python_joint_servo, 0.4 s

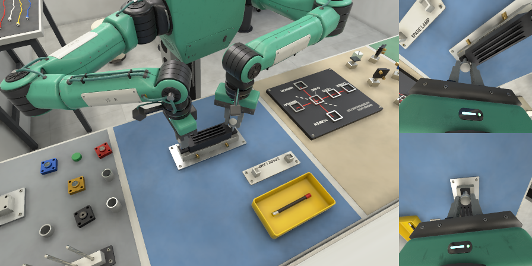R joints 87 68 -77 120 94 -99 147, 479 -340 83, 0 1 -100, -100 8 0, 25. L joints 97 -5 -89 81 -83 91 -148, 507 -176 82, 0 1 -100, -82 -58 0, 25. Torso joints 525. Base. Camera 832 -506 606, -52 33 -79, 55 83 -1
right.servo_j([1.521, 1.194, -1.339, 2.101, 1.649, -1.733, 2.561])
right.gripper.move(0.025)
left.servo_j([1.699, -0.092, -1.561, 1.422, -1.444, 1.592, -2.582])
left.gripper.move(0.025)
torso.move(0.525)
base.move(0.000, 0.000, 0.000)

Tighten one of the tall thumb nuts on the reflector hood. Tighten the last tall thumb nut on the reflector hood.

right.servo_j([1.512, 1.193, -1.329, 2.101, 1.649, -1.737, 2.371])
right.gripper.move(0.040)
left.servo_j([1.705, -0.094, -1.566, 1.419, -1.436, 1.588, -2.399])
left.gripper.move(0.040)
